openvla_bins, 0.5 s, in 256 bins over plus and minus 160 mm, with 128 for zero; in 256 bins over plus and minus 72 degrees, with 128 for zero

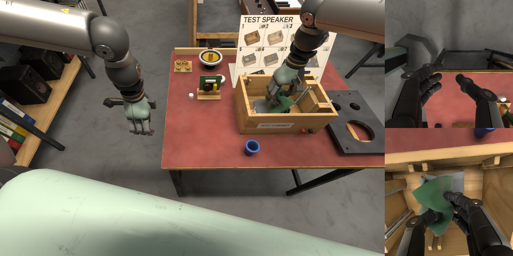R 322 -113 647, -1 60 80, -100 0 -1, 6, tips 0 -16 146, 23 0 145, 0 8 148, -23 1 146. L -162 -12 589, -1 53 85, 7 -85 53, 27, tips 0 23 145, 23 -21 147, 0 -22 147, -23 -21 147. Base. Camera 1404, 0 -53 -85

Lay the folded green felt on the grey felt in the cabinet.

133 132 135 128 128 128 0 128 128 128 128 128 128 128 128 128 128 128 128 128 128 128 128 128 128 54 128 128 128 128 128 128 128 128 128 128 128 128 128 128 128
